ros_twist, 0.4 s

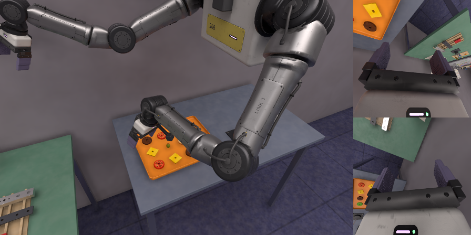R 767 -290 537, 44 -8 -89, 51 -80 33, 94. L 416 -1 256, 33 -19 -92, 84 50 19, 94. Base. Camera 525 584 846, -32 -70 -64, -91 41 0

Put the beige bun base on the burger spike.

right_twist: {linear: {x: 0.000, y: 0.000, z: 0.000}, angular: {x: 0.00, y: 0.00, z: 0.00}}
right_gripper: {position: 0.094}
left_twist: {linear: {x: -0.117, y: -0.089, z: -0.022}, angular: {x: 0.46, y: -0.48, z: -1.56}}
left_gripper: {position: 0.094}
cmd_vel: {linear: {x: 0.000, y: 0.000}, angular: {z: 0.000}}
